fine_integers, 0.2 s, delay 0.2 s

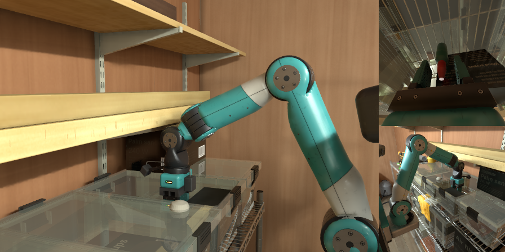R 637 -124 99, 0 1 -100, -1 -100 -1, 50. Camera 295 678 413, 35 -93 -11, -93 -36 0
63717,-12446,9894,-31364,107,-8,4972

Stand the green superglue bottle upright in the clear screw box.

63569,-12502,12754,-31312,-200,-1146,4972
